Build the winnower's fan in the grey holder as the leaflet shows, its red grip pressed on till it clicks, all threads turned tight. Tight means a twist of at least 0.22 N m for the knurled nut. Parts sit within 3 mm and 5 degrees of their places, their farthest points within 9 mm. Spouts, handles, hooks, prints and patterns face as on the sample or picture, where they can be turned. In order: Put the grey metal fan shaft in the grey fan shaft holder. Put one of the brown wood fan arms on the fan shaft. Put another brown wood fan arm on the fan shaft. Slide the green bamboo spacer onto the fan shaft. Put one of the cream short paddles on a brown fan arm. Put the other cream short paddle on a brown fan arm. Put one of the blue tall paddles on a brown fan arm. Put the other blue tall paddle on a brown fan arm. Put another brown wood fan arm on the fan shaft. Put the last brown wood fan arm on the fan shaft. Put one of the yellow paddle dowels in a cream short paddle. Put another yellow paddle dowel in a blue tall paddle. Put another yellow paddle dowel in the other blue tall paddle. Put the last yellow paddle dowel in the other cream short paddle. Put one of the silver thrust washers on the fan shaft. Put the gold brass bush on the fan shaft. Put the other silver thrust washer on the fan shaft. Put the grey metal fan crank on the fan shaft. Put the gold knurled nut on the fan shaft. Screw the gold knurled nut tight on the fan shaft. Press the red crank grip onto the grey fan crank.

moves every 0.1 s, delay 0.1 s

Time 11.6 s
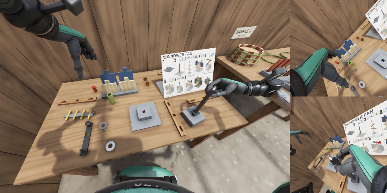C549 R578579327414531460459501591010t515533624i524558625m507559625r490541557l479541552e621562242 L449546328499600500498500400096t515512623i521394624m504394625r488393622l472396602e387545269 E501542

R483484503500501500500
R472486504500502500500
R460486505500503500500
R451486505500504500500e499501502
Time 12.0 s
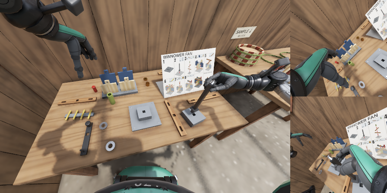C549 R572572329413532461460501591010t515533624i524558625m507559625r490542556l478542551e622561242 L449546328499600500498500400096t515512623i521394624m504394625r488393622l472396602e387545269 E501542

R447487504500504501500e499501503
R446488503500504501500
R446489502500505500500
R445490500500505500500
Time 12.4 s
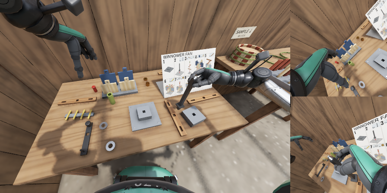C549 R551567331411531466464501593010t514533624i524558625m507559625r490542556l478542551e621562243 L449546328499600500498499400096t515512623i521394624m504394625r488393622l472396602e387545269 E501542

R445493497500505500500
R444495495500505500500
R445498495500505500500
R445502496500505501500e490505518
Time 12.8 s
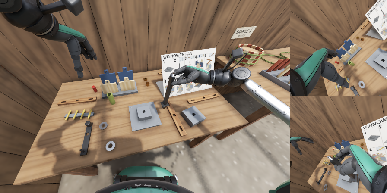C549 R528565330410532471470501595010t514533624i524558625m507559625r490542556l478542551e619564247 L449546328499600500498500400096t515512623i521394624m504394625r488393622l472396602e387545269 E501542

R449507499501504501500
R455510503501504500500t505523491m499488494r500501500
R466511505
R478510505500502500500
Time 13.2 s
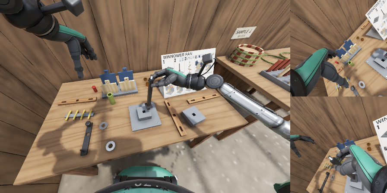C549 R508568330408531476475501597010t514533624i524558625m507559625r490542556l478542551e614567255 L449546329499600500498500400096t515512623i521394624m504394625r488393622l472396602e387545269 E501542

R489510503
R497508501
R500505500
R500502500
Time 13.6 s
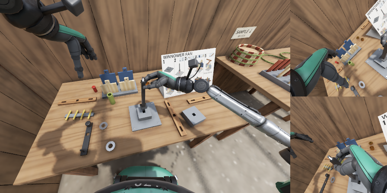C549 R502572332408531477477501597010t515533624i524558625m507559625r490543556l478542551e610570258 L449546329499600500498500400096t515512623i521394624m504394625r488393622l472396602e387545269 E501542

hold
hold
hold
hold
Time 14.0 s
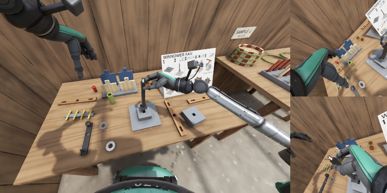C549 R501573332408531478477501597010t515533624i524558625m507559625r490543556l478542551e610571258 L449546329499600500498500400096t515512623i521394624m504394625r488393622l472396602e387545269 E501542

hold
R501498499
hold
hold
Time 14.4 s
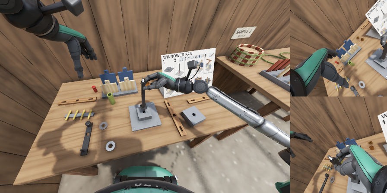C549 R502573332408531478477501597010t515533624i524558625m507559625r490543556l478542551e610571258 L449546329499600500498500400096t515512623i521394624m504394625r488393622l472396602e387545269 E501542

hold
R500500499500501500500
R501502499499502500500
R501504500499502500500
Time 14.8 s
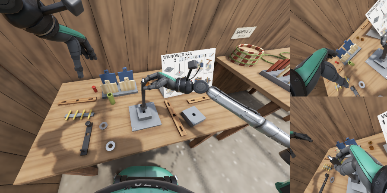C549 R502573332408531478477501597010t515533624i524558625m507559625r490543556l478542551e610570258 L449546329499600500498500400096t515512623i521394624m504394625r488393622l472396602e387545269 E501542

R502505500499502500500
R501507500
R501507500
R500506500
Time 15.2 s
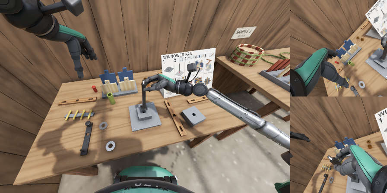C549 R502576332407531480480502598010t515533624i524558625m507559625r490543556l478542551e611571257 L449546329499600500498500400096t515512623i521394624m504394625r488393622l472396602e387545269 E501542

R500504499
hold
hold
hold
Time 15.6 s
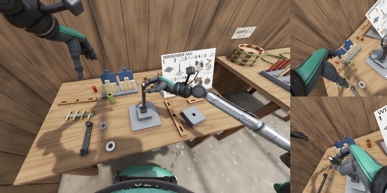C549 R502578332407531480480502598010t515533624i524558625m507559625r490543556l478542551e610572256 L449546329499600500498500400096t515512623i521394624m504394625r488393622l472396602e387545269 E501542

R500502500
R500505500
R500510500
R500513500
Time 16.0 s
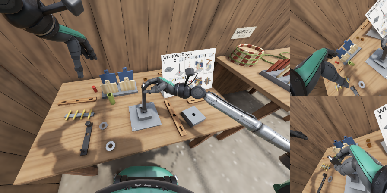C549 R502580332407531480480502598010t515533624i524558625m507559625r490543556l478542551e610572256 L449546329499600500498500400096t515512623i521394624m504394625r488393622l472396602e387545269 E501542

R501512499
R501509499
hold
hold
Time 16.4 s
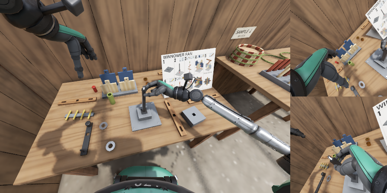C549 R502585332407531480480502598010t515533624i524558625m507559625r490543556l478542551e609574255 L449546329499600500498500400096t515512623i521394624m504394625r488393622l472396602e387545269 E501542

hold
R500501500t502512496i498494498m499494497
Rt499500500i500499500m500499500
Rt500499500i500501500m500501500
R501500499500500500500t500499500i500502500m500502500
R505498500t500499500i500502500m500502500
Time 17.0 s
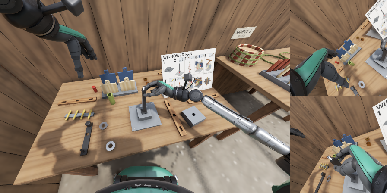C549 R502585332407531480480502598013t515531624i524559625m507560625r490543556l478542551e609575255 L449546329499600500498500400096t515512623i521394624m504394625r488393622l472396602e387545269 E501542

R509496502t500498500i500502500m500502500
R514495503t500492500i500508500m500509500r500499504l500498502
R517496503500499499500t500487500i500514500m500514500l501497503
R516500504501496496500t500485500i500516500m500516500r500497504l501498506
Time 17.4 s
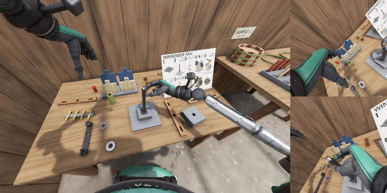C549 R505584332407531480480502598021t515528624i524564625m507564625r490543557l478541551e610574254 L449546329499600500498500400096t515512623i521394624m504394625r488393622l472396602e387545269 E501542

R513505503502492494500i500511500r500499505
R512508504503488492500r500499505l500500503
R512511503504486490500r500500504l500500502
R512511503505485489500l500500502
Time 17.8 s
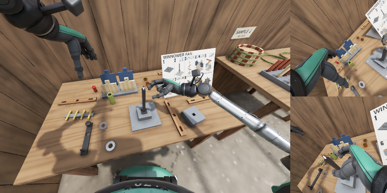C549 R512585334412538472470501595051t515514624i524579625m507580625r490540563l479539557e610573255 L449546329499600500498500400096t515512623i521394624m504394625r488393622l472396602e387545269 E501542

R512512503505484489500
R511511503506484489500
R510511503506484489500e493493519
R510511503507485489500
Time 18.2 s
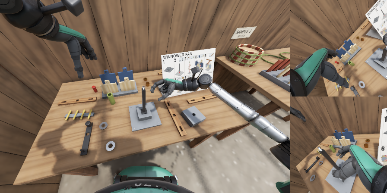C549 R517591334427553457450501587052t515513624i524580625m507580625r490540566l479539559e607572261 L449546329499600500498500400096t515512623i521394624m504394625r488393622l472396602e387545269 E501542

R510511503508485490500
R509510503508484491500
R509510502509484491500
R509510502509484492500
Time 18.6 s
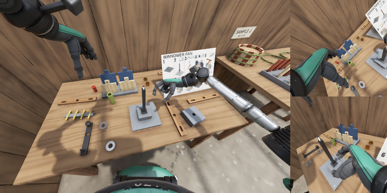C549 R522596335446567449432501574052t515513624i524580625m507580625r490540566l479539559e603570268 L449546328499600500498500400096t515512623i521394624m504394625r488393622l472396602e387545269 E501542

R509510502510485492500
R508510502510485493500
R509510502511484493500
R509510502511484494500
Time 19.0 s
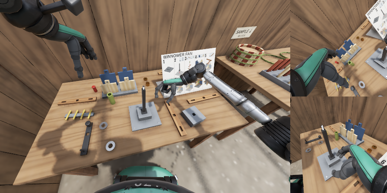C549 R526601336465579450418501557052t515513624i524580625m507580625r490540566l479539559e600568273 L449546328499600500498500400096t515512623i521394624m504394625r488393622l472396602e387545269 E501542

R509510502511484494500
R509510502511485495500
R509510502512485495500
R510511501512484496500
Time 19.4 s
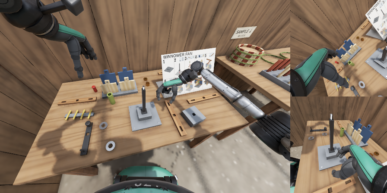C549 R531605337483589457407500537052t515513624i524580625m507580625r490540566l479539559e597567276 L449546328499600500498500400096t515512623i521394624m504394625r488393622l472396602e387545269 E501542

R510511502512484497500
R511511501512485498500
R511512501512485498500
R512513501512484499500
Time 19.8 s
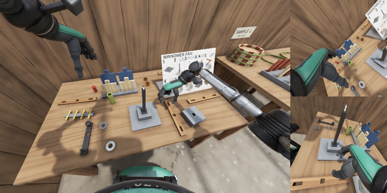C549 R535610338495595470401500516052t515513624i524580625m507580625r490540566l479539559e597566277 L449546328499600500498500400096t515512623i521394624m504394625r488393622l472396602e387545269 E501542

R512513501512484500500e504498498
R512514500512485501500
R513514500512485501500
R513514500511487501500
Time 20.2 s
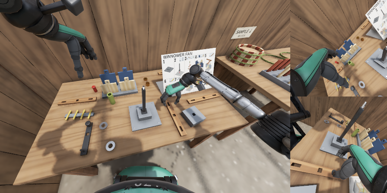C549 R540616339501599487400500494052t515513624i524580625m507580625r490540566l479539559e598566276 L449546328499600500498500400096t515512623i521394624m504394625r488393622l472396602e387545269 E501542

R511512500509489501500
R508510500505493501500
R507507500503496501500
R504503501
